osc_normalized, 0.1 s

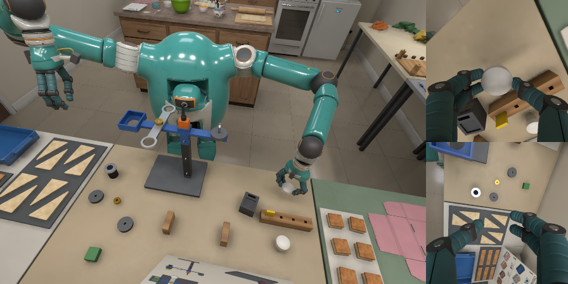R 340 -345 429, 22 0 -98, 98 1 22, 38, tips 0 -28 145, 12 27 147, -12 27 147. L 454 383 89, 0 1 -100, 81 59 0, 39, tips 0 29 145, 12 -27 147, -12 -26 146. Base. Camera 870 26 805, -68 8 -73, 7 100 4

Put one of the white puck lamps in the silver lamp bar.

[0.000, 0.000, 0.000, 0.000, 0.000, 0.000, 0.38, 0.000, 0.000, 0.000, 0.000, 0.000, 0.000, 0.000, 0.000, 0.000, -0.082, -0.069, 0.125, 0.000, -0.003, 0.014, 0.62, 0.000, 0.000, 0.000, 0.000, 0.000, 0.000, 0.000, 0.000, 0.000, 0.000, 0.000, 0.000]
